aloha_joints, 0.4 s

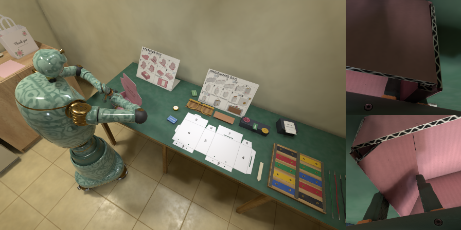R joints 82 43 -105 129 68 -98 136, 424 -162 48, 43 -4 -90, 19 98 5, 41. L joints 70 25 -96 113 54 -97 115, 464 44 24, 55 -9 -83, 17 98 1, 9. Torso joints 304. Base. Camera -58 -972 1109, 49 38 -78, 65 -76 3
[1.217, 0.442, -1.669, 1.977, 0.947, -1.687, 2.000, 0.08, 1.436, 0.750, -1.825, 2.248, 1.186, -1.707, 2.379, 0.37, 0.304, 0.000, 0.000, 0.000]

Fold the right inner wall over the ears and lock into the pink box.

[1.211, 0.443, -1.677, 1.970, 0.923, -1.657, 1.982, 0.06, 1.366, 0.709, -1.891, 2.231, 0.991, -1.829, 2.500, 0.10, 0.303, 0.000, 0.000, 0.000]
